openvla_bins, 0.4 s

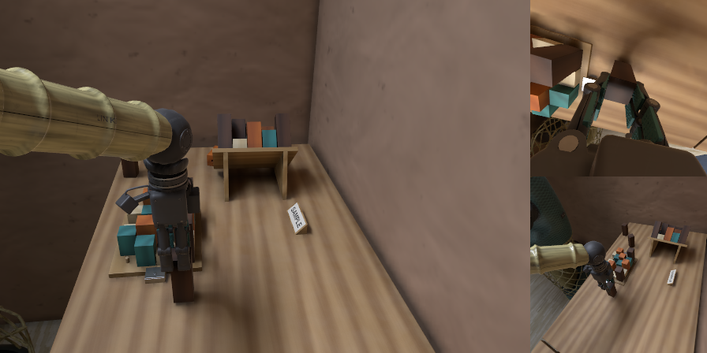R -163 140 754, -2 88 48, 14 47 -87, 37. Base. Camera 591, 3 -88 -47

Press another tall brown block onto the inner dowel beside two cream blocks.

129 83 107 128 128 128 1 128 128 128
